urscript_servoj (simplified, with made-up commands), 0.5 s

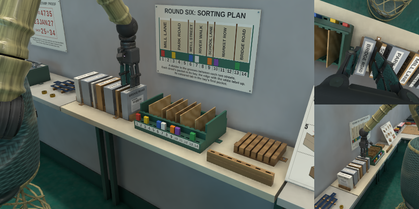R joints 156 -10 25 112 -2 -43 12, 610 53 168, -1 0 -100, -29 96 0, 42. Torso joints 510. Base. Camera 46 -1018 585, 50 77 -40, 83 -56 -3
servoj([2.7286, -0.1778, 0.4439, 1.9585, -0.0340, -0.7419, 0.2073])
rq_move(159)
set_torso([0.510])
set_base([0.000, 0.000, 0.0000])

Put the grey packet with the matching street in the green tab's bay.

servoj([2.7157, -0.1809, 0.4395, 1.9604, -0.0355, -0.7260, 0.2052])
set_base([0.000, 0.000, 0.0002])
